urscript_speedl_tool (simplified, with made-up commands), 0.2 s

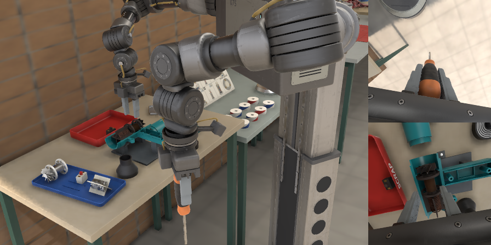R -227 650 1427, 0 100 0, 80 -1 -60, 40. L -23 518 718, 0 100 1, 23 1 -97, 29. Base. Camera 791, -2 44 90, 100 4 0

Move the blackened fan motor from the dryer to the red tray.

right: speedl(in_tool([0.000, 0.000, 0.049, 0.00, 0.00, 0.00]), a=5)
right: rq_move(174)
left: speedl(in_tool([0.000, 0.000, 0.000, 0.00, 0.00, 0.00]), a=5)
left: rq_move(255)
set_base([0.000, 0.000, 0.00])
